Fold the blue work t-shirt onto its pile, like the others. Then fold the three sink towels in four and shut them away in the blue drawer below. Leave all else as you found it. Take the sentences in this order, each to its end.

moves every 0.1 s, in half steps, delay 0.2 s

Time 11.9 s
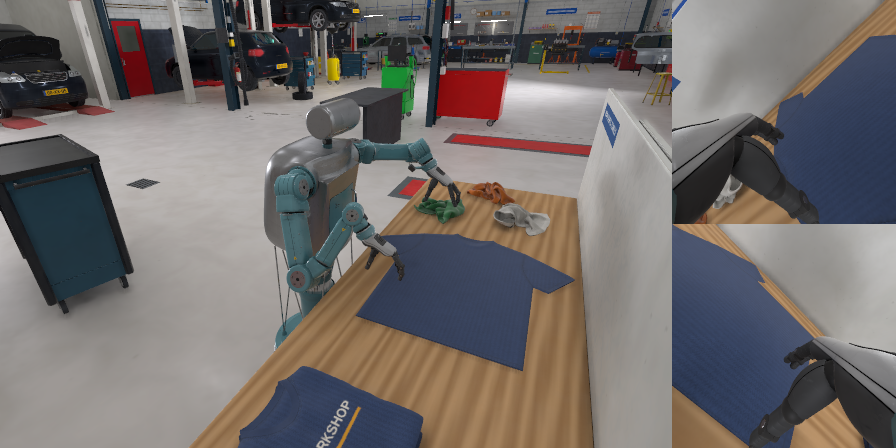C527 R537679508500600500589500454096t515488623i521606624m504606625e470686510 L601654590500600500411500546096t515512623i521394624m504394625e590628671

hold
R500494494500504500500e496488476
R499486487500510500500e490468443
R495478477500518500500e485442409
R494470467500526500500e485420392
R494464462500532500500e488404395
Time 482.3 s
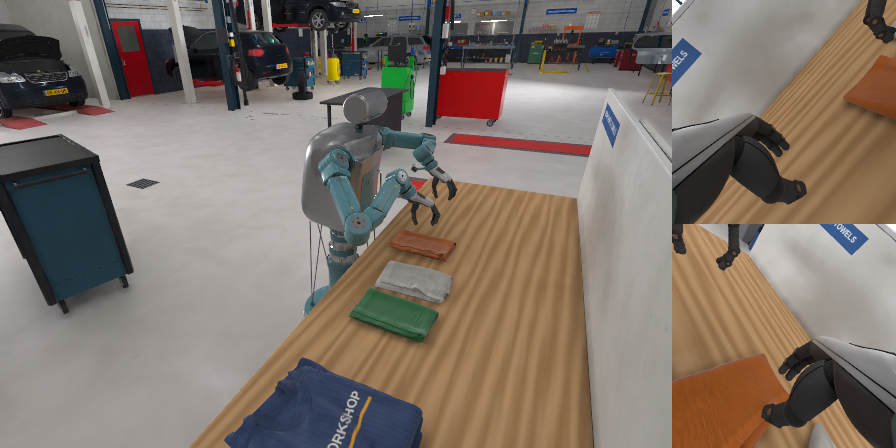C527 R588676589509600496598490482049t515515624i521579625m504579625e519658541 L620674649511599494418512556050t515486624i521421626m504421626e617636735

R513500496500526492500 L494504491496482496500
R509500497500520494500 L496502493496486496500
R507500499499514496500 L496502493497492497500e503502483
R504500499500508497500 L497502497499496499500
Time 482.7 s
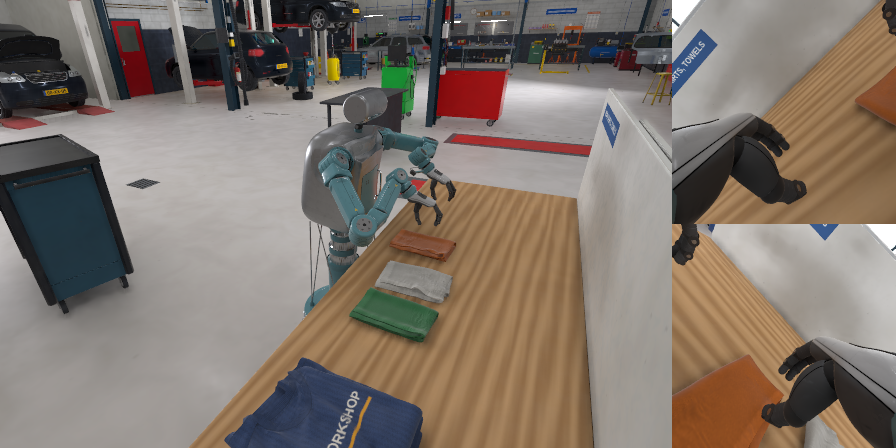C527 R591675588515599494591484463049t515515624i521579625m504579625e523662545 L619675647514599493412516544050t515486624i521421626m504421626e618639729

hold
hold
hold
B500499500
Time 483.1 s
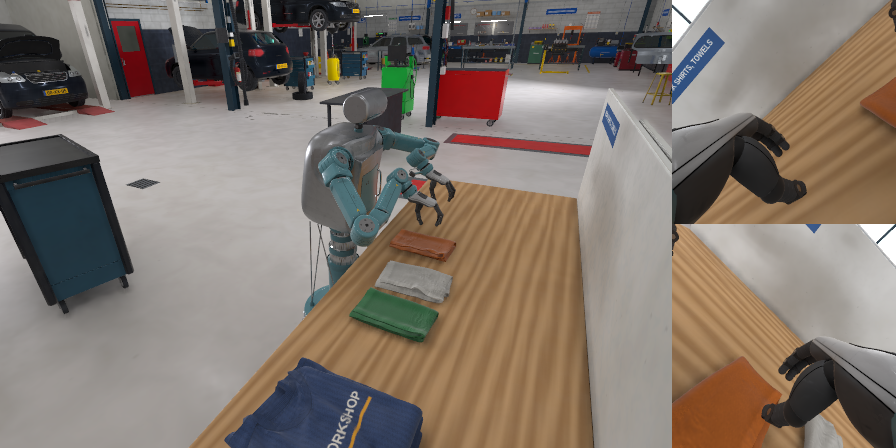C527 R591675587516599493589483458049t515515624i521579625m504579625e523662546 L619675646516598492411517541050t515486624i521421626m504421626e618639728

B498496500
B496491500
B493486499
B491482499
B489477499
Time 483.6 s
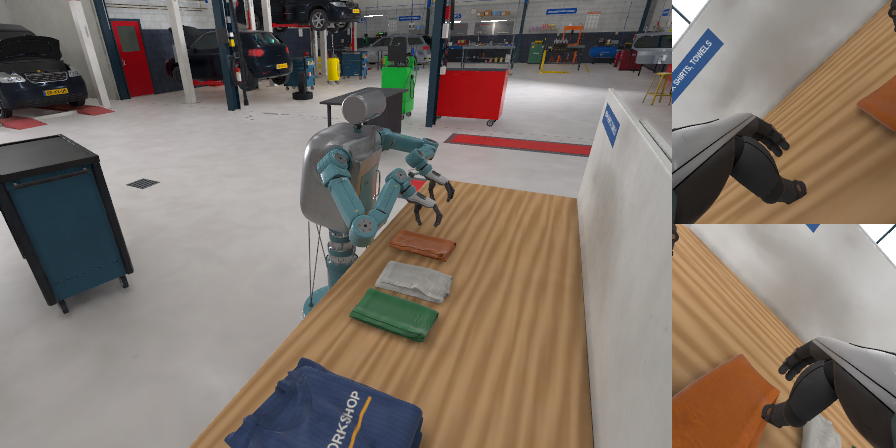C527 R588675585516599493589483458049t515515624i521579625m504579625e520662543 L616675644516598492411517542050t515486624i521421626m504421626e615639725

B487473499
B485469499
B483465499
B482461499
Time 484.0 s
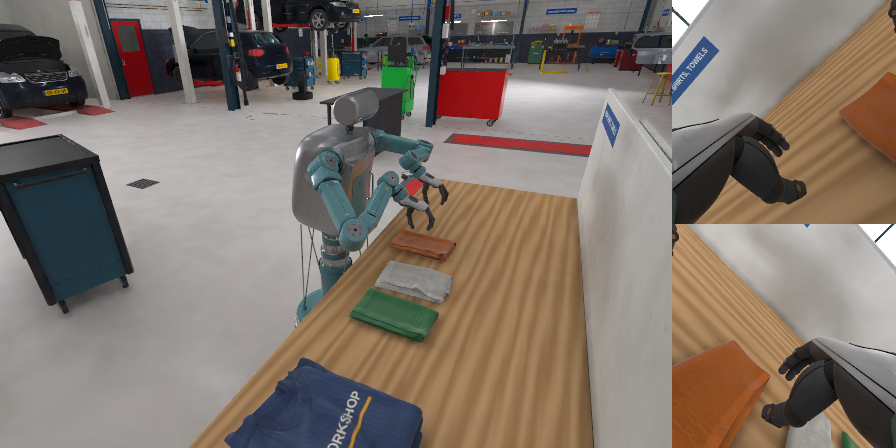C527 R578675576516599493589483458049t515515624i521579625m504579625e510662535 L606675635516598492411517542050t515486624i521421626m504421626e605639716

B480458498
B478455498
B476451498
B475448498
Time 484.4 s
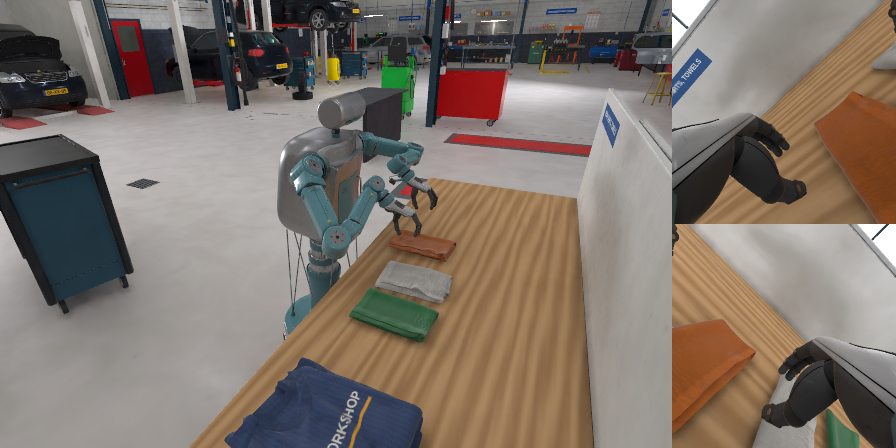C527 R561675563516599493589483458049t515515624i521579625m504579625e493662522 L589675621515598492411517542050t515486624i521421626m504421626e589639703

B474445498
B473443498
B472441498
B471440498
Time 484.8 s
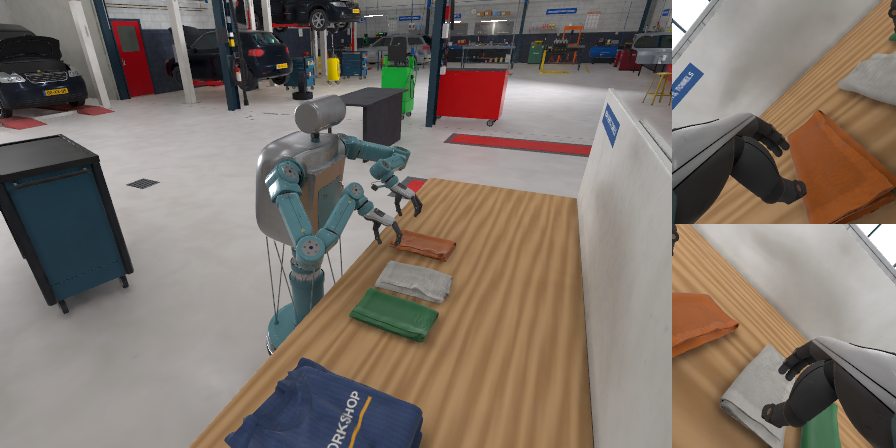C527 R540675545516599493589483457049t515515624i521579625m504579625e471662505 L568675603515598492411517543050t515486624i521421626m504421626e568639685

B470438497
B469437497
B469436498
B469435498
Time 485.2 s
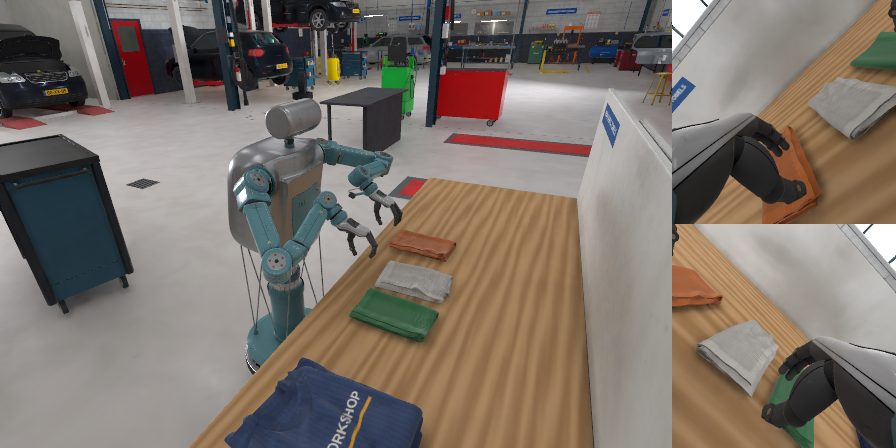C527 R515675525516599493588483456049t515515624i521579625m504579625e446662485 L544675583515598492412517544050t515486624i521421626m504421626e545639665

B469434497
B469435497
B469436498
B469436498
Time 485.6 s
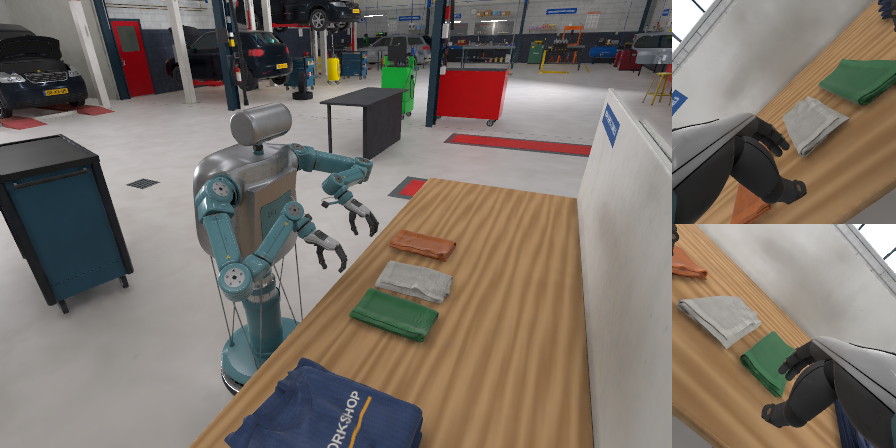C527 R488675504516599493588483456049t515515624i521579625m504579625e419662465 L518675562515598492412517544050t515486624i521421626m504421626e519639644

B470437497
B470439497
B471441498
B473443498
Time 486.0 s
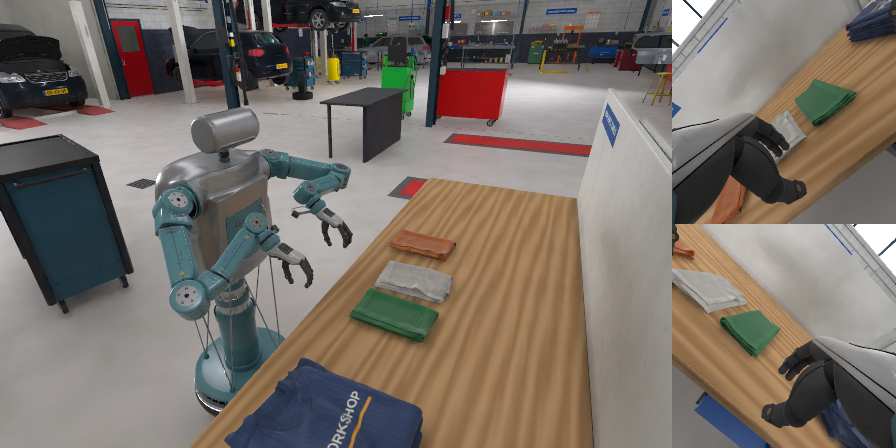C527 R463675484516599493588483455049t515515624i521579625m504579625e393662446 L492675542515598492412517545050t515486624i521421626m504421626e495639624

B474445498
B475447498
L500500500 B476450498
B477453498
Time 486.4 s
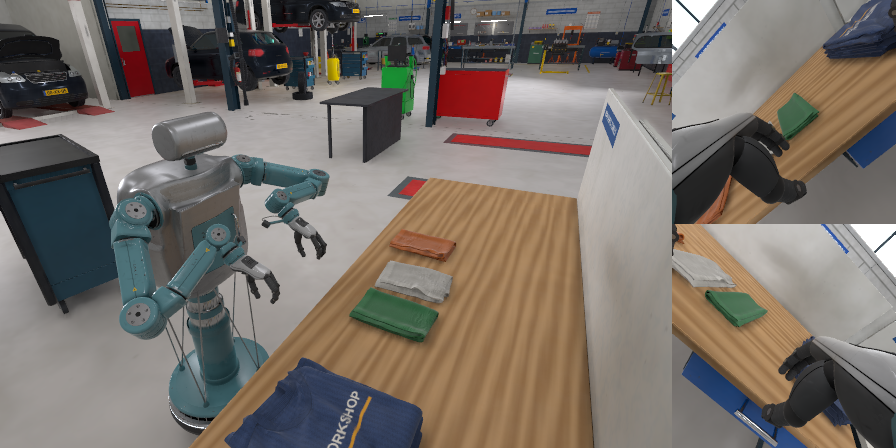C527 R440675467515599492587483454049t515515624i521579625m504579625e370662429 L470675525515598492413517545050t515486624i521421626m504421626e473639607

B479457498
B481460499
B483464499
B485468499
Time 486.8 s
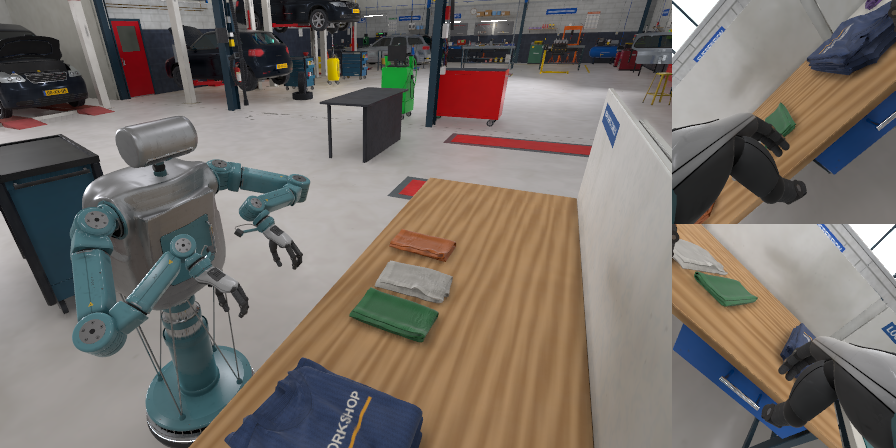C527 R422675454515598492587483454049t515515624i521579625m504579625e352662416 L452675511515598492413517546050t515486624i521421626m504421626e456639593

B487472499
B488476499
B490481499
B493485499
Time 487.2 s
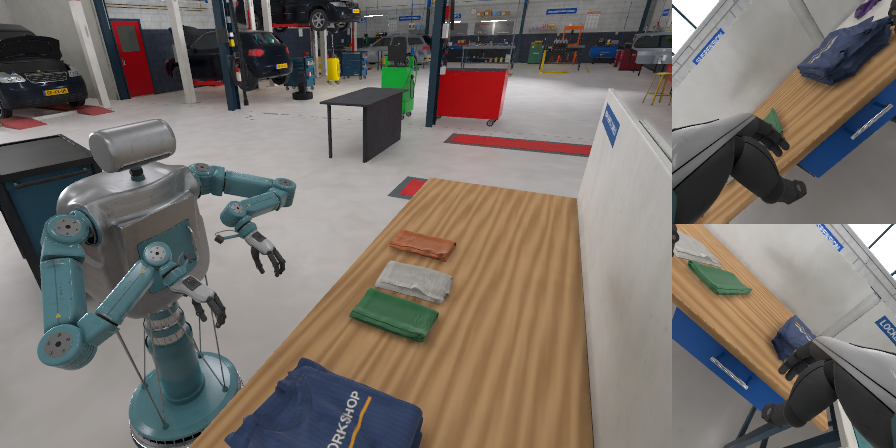C527 R410675445515599492587483454049t515515624i521579625m504579625e340662407 L441675502515598492413517546050t515486624i521421626m504421626e444639584

B495490500
B497494500
hold
hold
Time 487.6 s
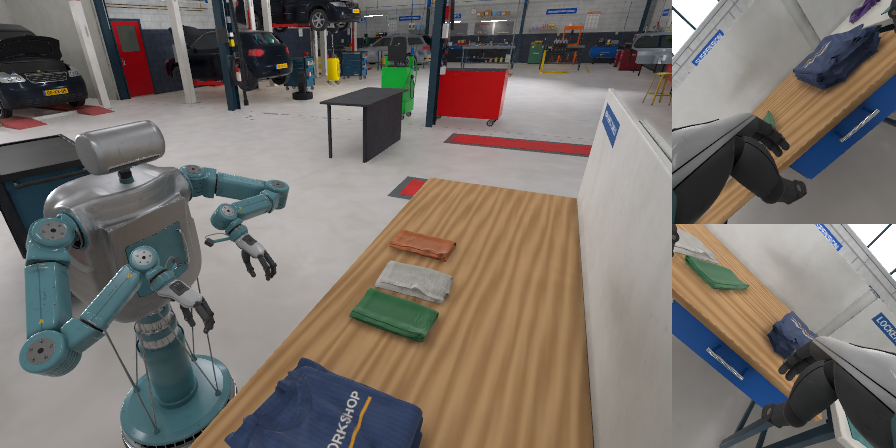C527 R406675442515599492587483454049t515515624i521579625m504579625e336662404 L436675499515598492413517546050t515486624i521421626m504421626e440639580

hold
hold
hold
B500502500
B499512501
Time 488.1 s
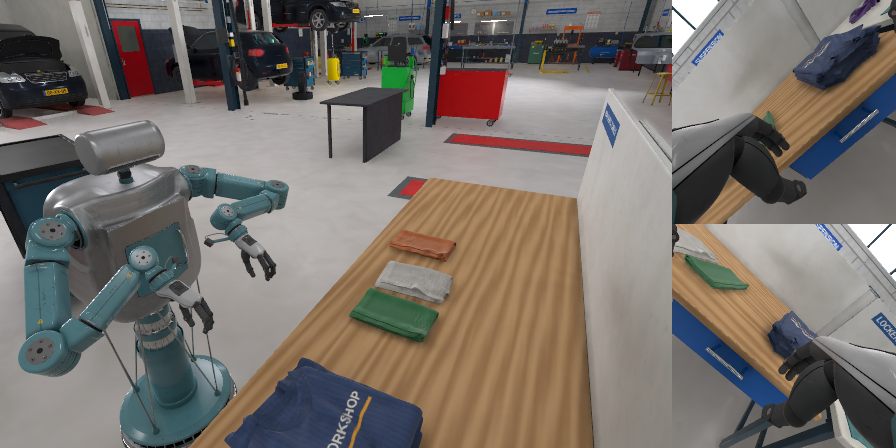C527 R406675442515599492587483454049t515515624i521579625m504579625e336662404 L436675499515598491413517546050t515486624i521421626m504421626e440639580

B499528502
B498542502
B497550502
B497553503
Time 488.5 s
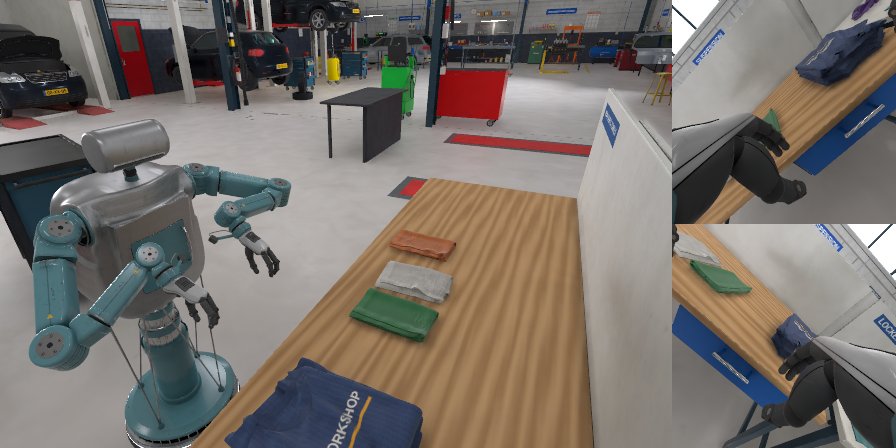C527 R411675452516599492587483454049t515515624i521579625m504579625e341662414 L441675509515598492413517546050t515486624i521421626m504421626e445639591

B498550503
B498542502
B498529501
B499513501
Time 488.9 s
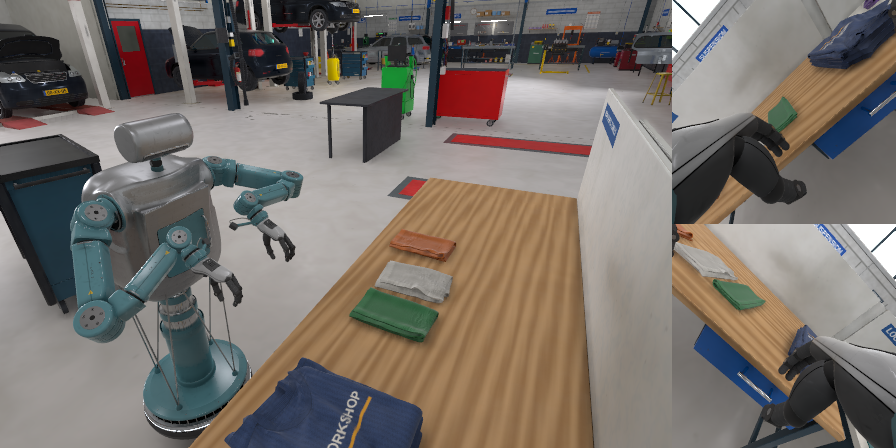C527 R421675473515599492587483455049t515515624i521579625m504579625e351662434 L451675531515598491413517545050t515486624i521421626m504421626e453639612

hold
hold
hold
hold
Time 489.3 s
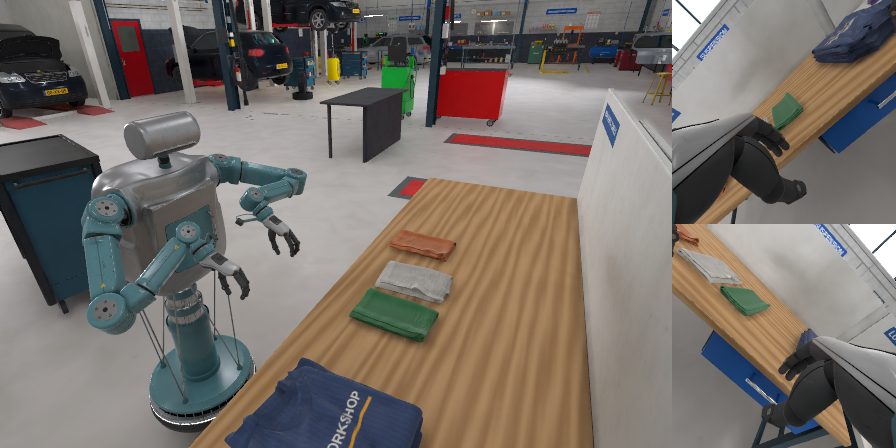C527 R422675476515599492587483455049t515515624i521579625m504579625e353662437 L452675533515598492413517545050t515486624i521421626m504421626e455639615

hold
hold
R502512493497500494500t500505500i500496500m500496500
R504524487493500487500t500506500i500495500m500495500
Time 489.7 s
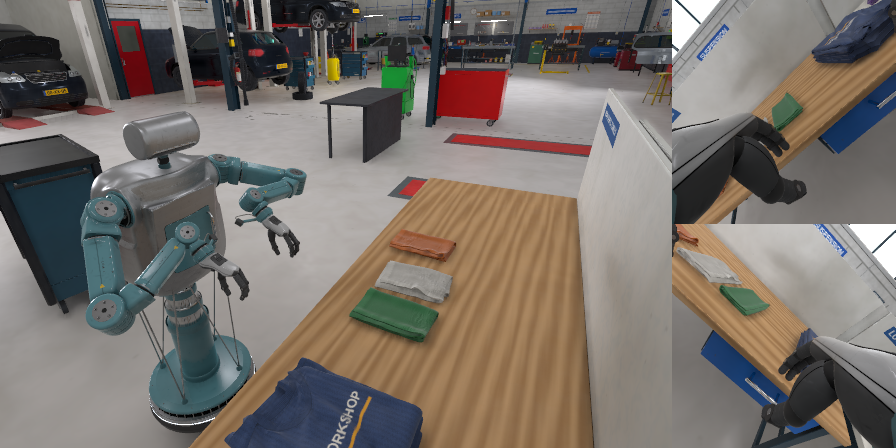C527 R422675476515599492587483455049t515515624i521579625m504579625e353662437 L452675533515598492412517545050t515486624i521421626m504421626e454639615

R506540477489500480500
R509550472486500471500t500504500i500495500m500495500
R510554470485502470500t500504500i500496500m500496500
R509554472485500470500t501508499i500495500m500498500
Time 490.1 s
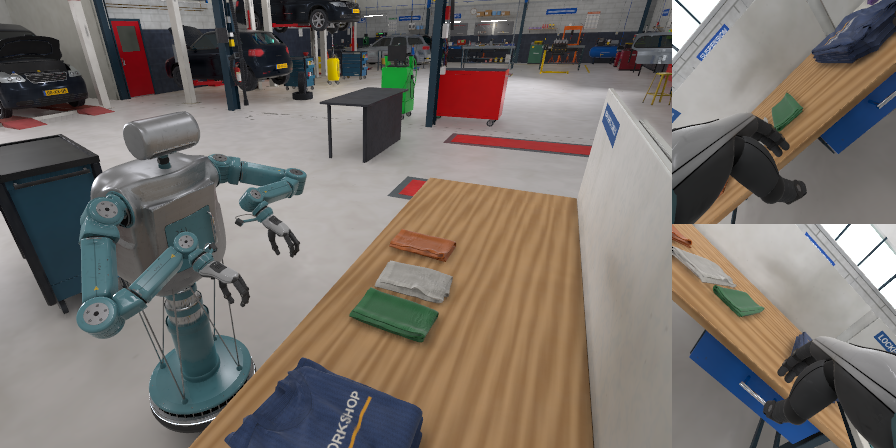C527 R424683471529595485584467456039t515520624i521574625m504574625e342664436 L452675533515598492412517545050t515486624i521421626m504421626e455639615

R510556473484500469500t500501500i500499500m500499500e448512503
R509556475484500469500t500506499i500496500m500498500e457514508
R510554476484500469500t499498500i500501500m500499500e466518514
R510554479485500470500e473522518
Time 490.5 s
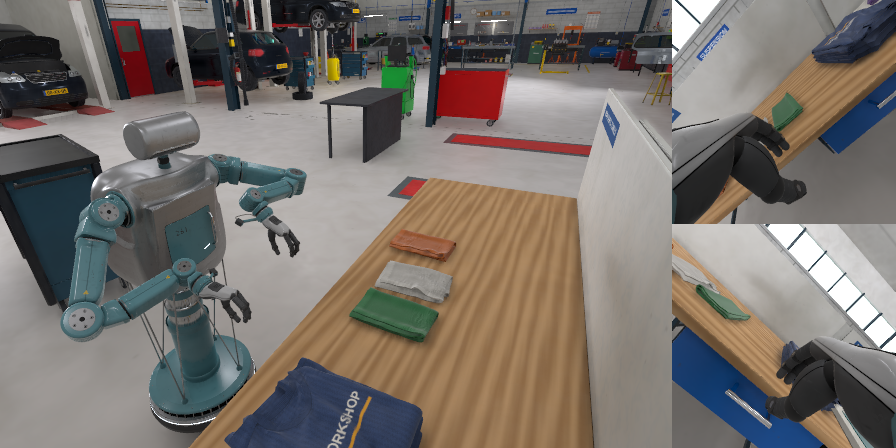C527 R427694465549584475574445461031t515525624i521570625m504571625e331668436 L452675533515598492412517545050t515486624i521421626m504421626e455639615

R510554479485500470500i500502500e483524522
R510556479485500470500e490526527
R510554482484500469500e498528530
R510554482484500469500e509528533
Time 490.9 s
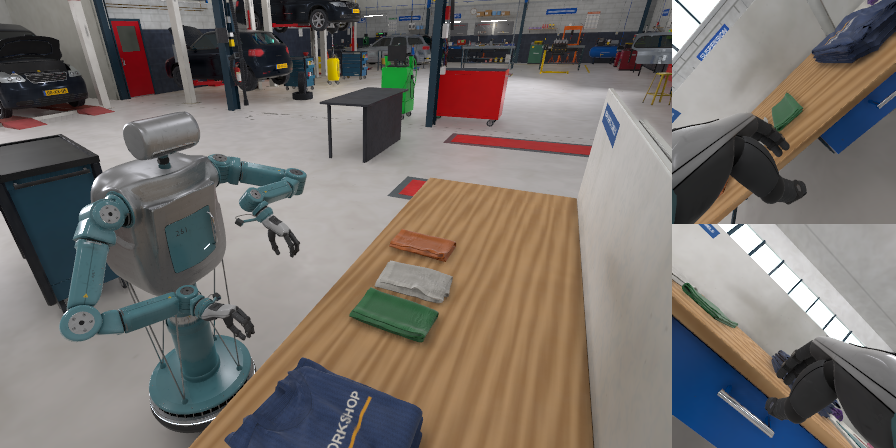C527 R430705460565568466560426468032t515523624i521571625m504570625e327673441 L452675533515598492412517545050t515486624i521421626m504421626e455639615

R512554483485500470500
R510554485485498470500
R509550486486498471500
R509544489488500476500
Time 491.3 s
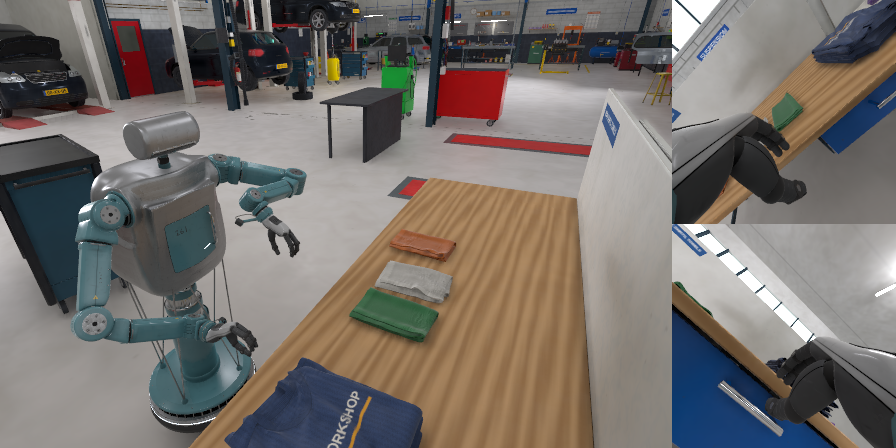C527 R433716456578547460542412478032t515523624i521571625m504570625e331679449 L452675533515598492412517545050t515486624i521421626m504421626e454639615

R507534490490500481500
R504524493493500487500
R501512496496500493500
hold
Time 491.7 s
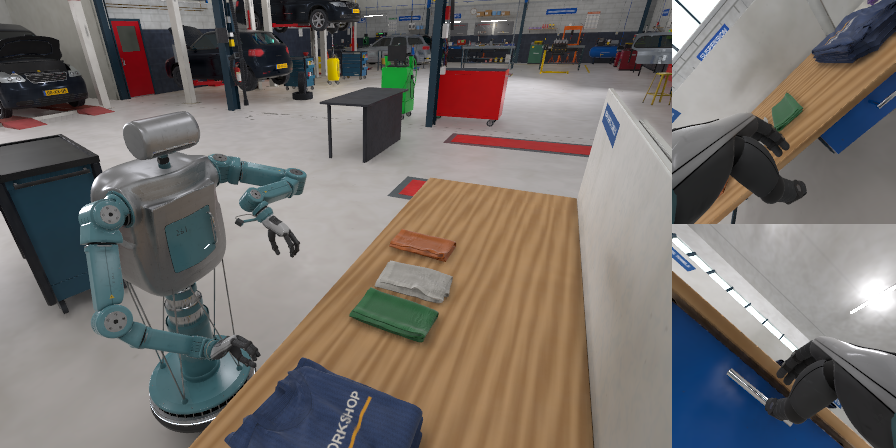C527 R434723454585532458528405485032t515523624i521571625m504570625e338683457 L452675533515598492412517545050t515486624i521421626m504421626e454639615

hold
R501500499
R506504497
R507506496
R507506496
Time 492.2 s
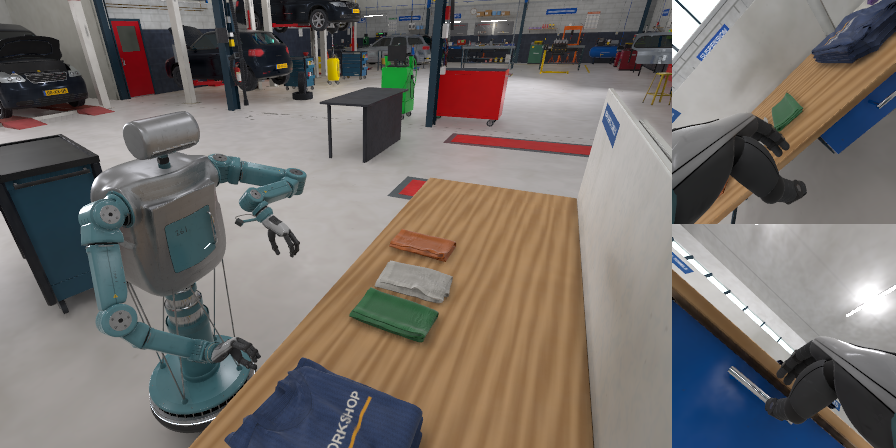C527 R434724454585531457527405486032t515523624i521571625m504570625e339684458 L452675533515598492412517545050t515486624i521421626m504421626e454639615

R507506496
R510506496501502501500
R510504496
R510502496
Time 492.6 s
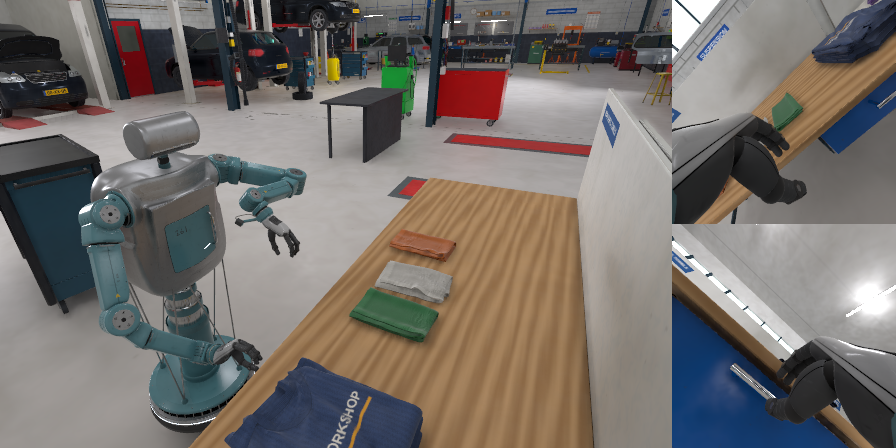C527 R436725453585531457527405486032t515523624i521571625m504570625e341684459 L452675533515598492412517545050t515486624i521421626m504421626e454639615

R510504493
R510504493
R510502496
R510502496
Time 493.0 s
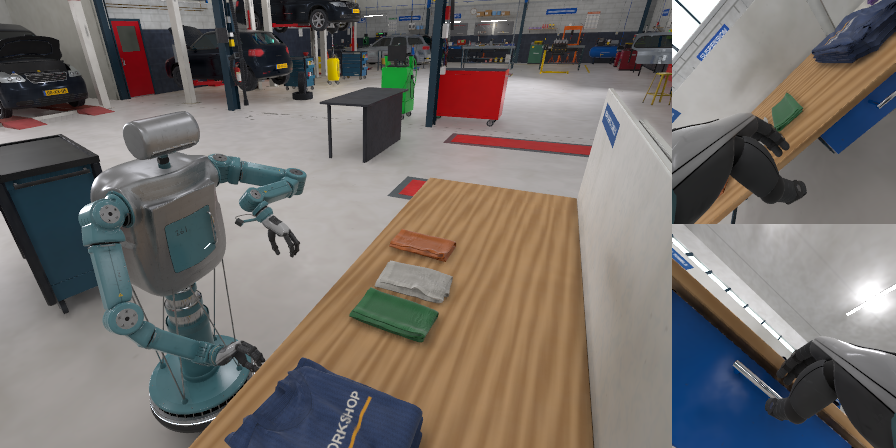C527 R438726452584531457528405485032t515523624i521571625m504570625e343684460 L452675533515598492412517545050t515486624i521421626m504421626e454639615

R511504495
R510504493
R510502496
R510502496
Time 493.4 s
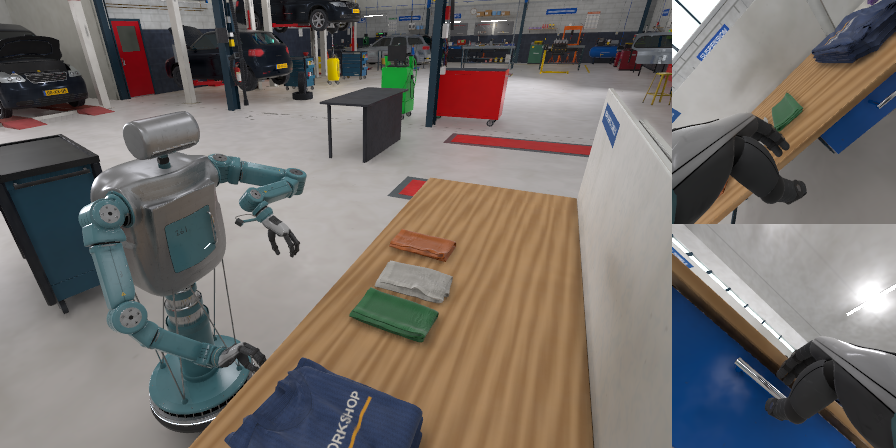C527 R441726451584531457528405485032t515523624i521571625m504570625e345684461 L452675533515598492412517545050t515486624i521421626m504421626e454639615

R510502496
R510500493
R510500493
R511502495
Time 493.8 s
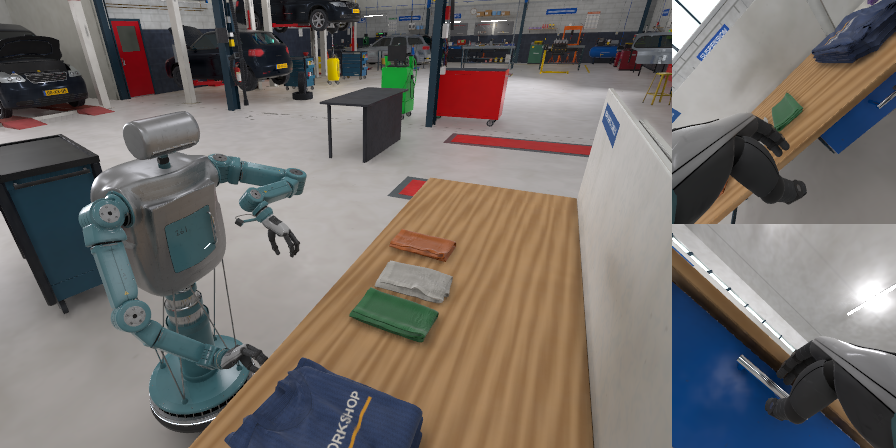C527 R443727450584531457528405485032t515523624i521571625m504570625e348684462 L452675533515598492412517545050t515486624i521421626m504421626e454639615

R510502496
R510500496
R510500493
R511500495
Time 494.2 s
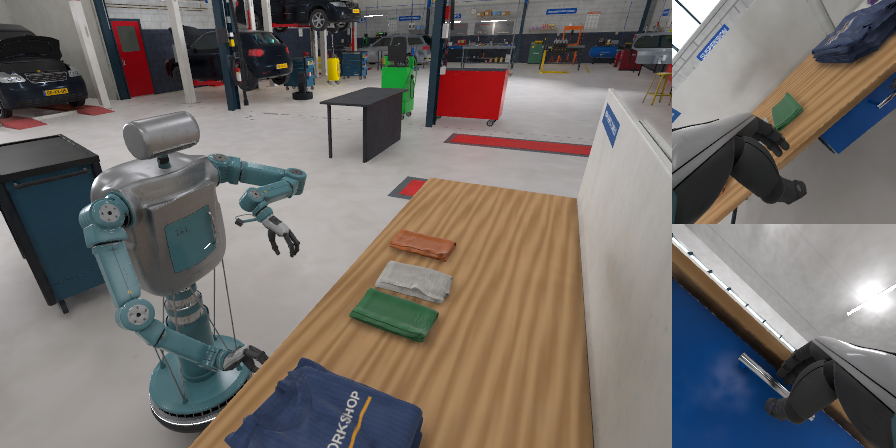C527 R445727449584531457528405485032t515523624i521571625m504570625e350684463 L452675534515598492412517545050t515486624i521421626m504421626e454639615

R510500496
R509500497
R504500496
hold
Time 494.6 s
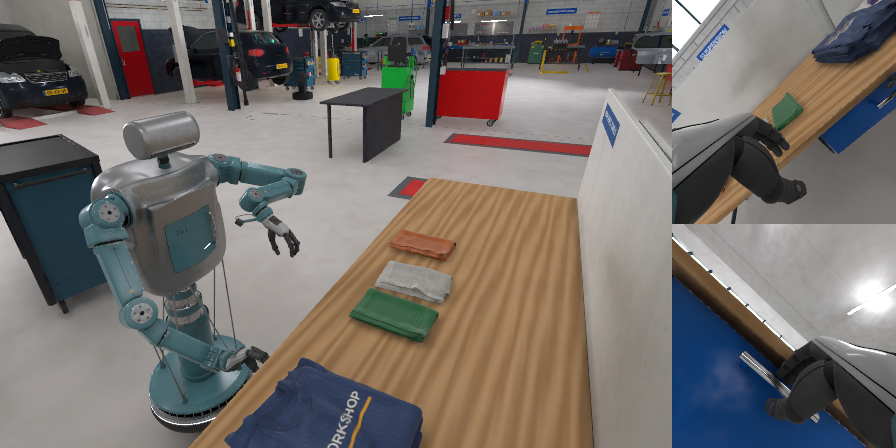C527 R447727448584531457528405485032t515523624i521571625m504570625e352683464 L452675533515598492412517545050t515486624i521421626m504421626e454639615

hold
R500500500
hold
Rt500504500i500496500m500496500
hold
Ri500496500m500496500
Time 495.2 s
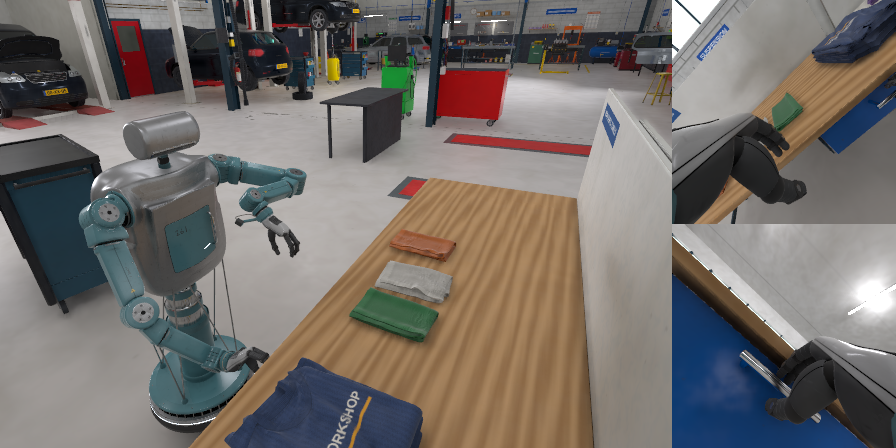C527 R447727447584531457528405485031t515524624i521570625m504570625e352683464 L452675533515598492412517545050t515486624i521421626m504421626e454639615

Rt500503500i500496500m500496500
Rt500503500i500496500m500496500
Ri500496500m500496500
Rt500503500i500495500m500496500
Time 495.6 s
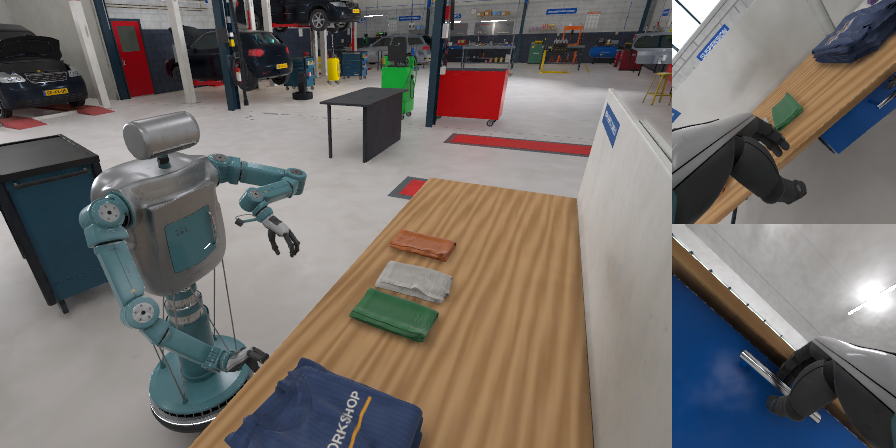C527 R447727447584531457528405485021t515528624i521565625m505564625e352683464 L452675533515598492412517545050t515486624i521421626m504421626e454639615

Rt500503500i500495500m500496500
Rt500503500i500495500m500496500
Rt500503500i500495500m500495500
Rt500503500i500495500m500495500
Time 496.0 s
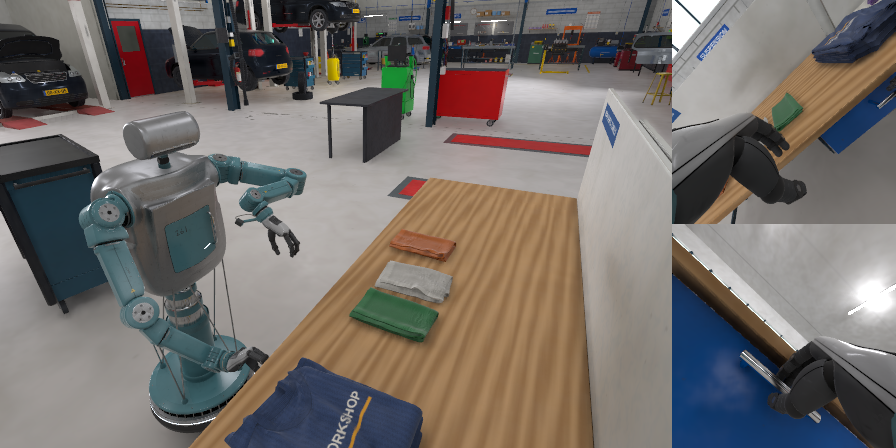C527 R447727447584531457528405485013t515531624i521559625m505559625e352683464 L452675533515598492412517545050t515486624i521421626m504421626e454639615

Rt500503500i500495500m500495500
Rt500503500i500495500m500495500
Rt500504500i500495500m500495500
Ri500499500
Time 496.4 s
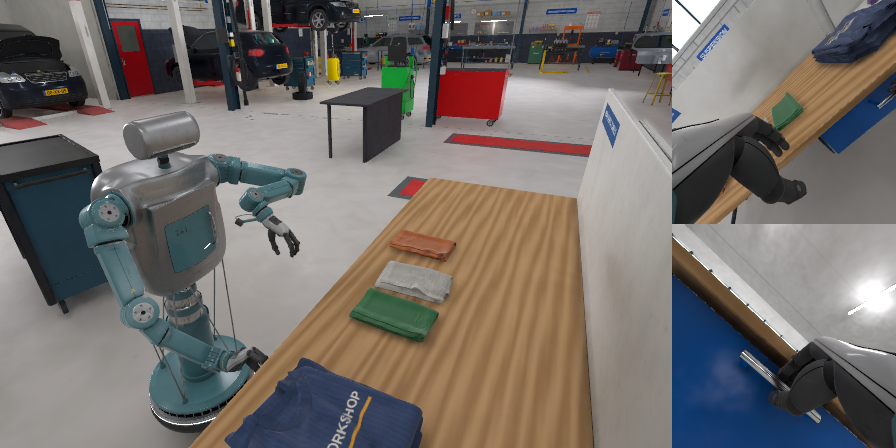C527 R447727447584531457528405485004t515534624i521554626m505554625e352683464 L452675533515598492412517545050t515486624i521421626m504421626e454639615

Rt501508498i499492497m500498499
R500500500t502522491i498482491m500495496
Rt504535482i498475485m500491493
Rt505535481i498475485m500491494
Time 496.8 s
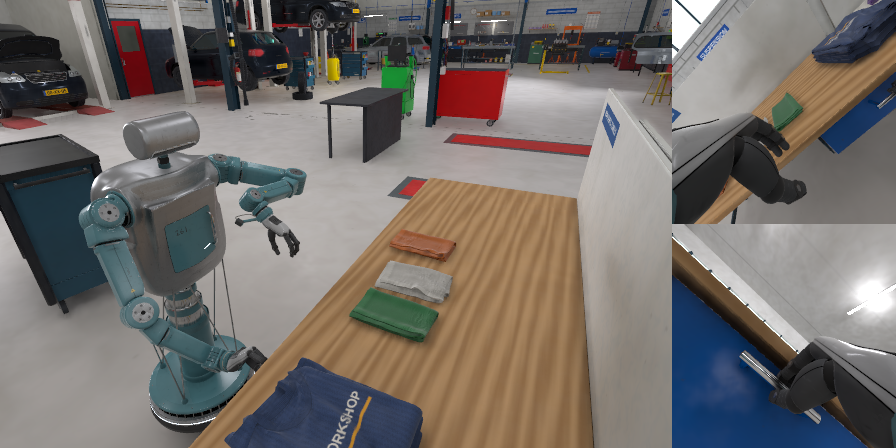C527 R448727447584531457528405485000t515536624i521552626m505550625e352683464 L452675534515598492412517545050t515486624i521421626m504421626e454639615

Rt504534482i498476487m501491495
R497494503t504531484
hold
hold
